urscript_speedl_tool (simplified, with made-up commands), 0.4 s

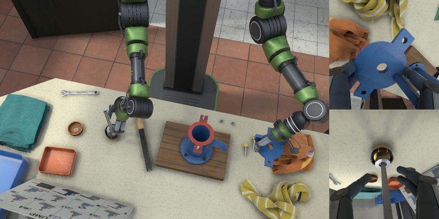R -207 1186 542, -47 86 -19, 31 -4 -95, 56, tips 0 -37 145, 12 36 147, -12 36 146. L 388 1117 424, -18 98 -8, -92 -20 -33, 66, tips 0 43 143, 12 -41 145, -12 -39 145. Camera 1277, 1 89 46, 100 -1 0

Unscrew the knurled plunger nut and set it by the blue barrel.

right: speedl(in_tool([0.022, -0.002, 0.041, 0.04, 0.02, 0.04]), a=5)
right: rq_move(142)
right: set_thumb([0.000, 0.000, 0.000])
right: set_index([0.000, 0.000, 0.000])
right: set_middle([0.000, 0.000, 0.000])
left: speedl(in_tool([0.000, 0.000, 0.000, 0.00, 0.00, 0.00]), a=5)
left: rq_move(151)
left: set_thumb([0.000, 0.000, 0.000])
left: set_index([0.000, 0.000, 0.000])
left: set_middle([0.000, 0.000, 0.000])
